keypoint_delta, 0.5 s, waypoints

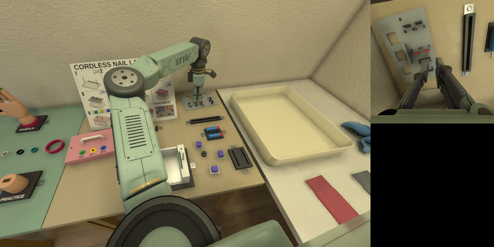R 61 474 605, 2 100 -1, 4 -1 -100, 16. Base. Camera 546, 0 75 66, 100 0 0

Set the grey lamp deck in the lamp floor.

R518519568488499501505500503 B500500500
